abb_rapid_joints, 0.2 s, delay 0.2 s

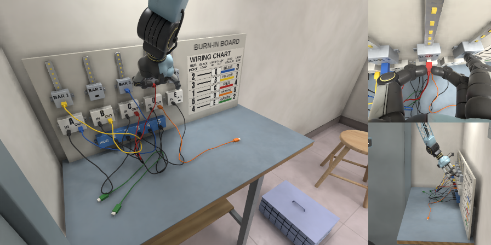R joints -15 59 17 97 53 -31 42, 853 321 264, 68 3 -73, 11 -99 6, 7, tips 0 -17 159, 30 91 178, 0 13 161, -30 90 178. Torso joints 773. Camera 146 393 505, 83 -22 -51, -27 -96 -3
MoveAbsJ [-15.0,59.0,16.6,97.3,53.5,-31.3,41.6], vmax, fine, tool0;
g_MoveTo 6.8;
Set_thumb [0.0,-17.5,158.8];
Set_index [30.3,90.7,178.1];
Set_middle [0.0,12.6,160.8];
Set_ring [-30.3,89.7,178.1];
Set_torso [772.6];

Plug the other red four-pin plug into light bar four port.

MoveAbsJ [-15.1,59.2,16.4,96.7,53.9,-31.0,41.1], vmax, fine, tool0;
g_MoveTo 0.0;
Set_thumb [0.0,0.4,146.7];
Set_index [30.3,93.1,177.1];
Set_middle [0.0,-13.4,141.5];
Set_ring [-30.3,93.0,176.4];
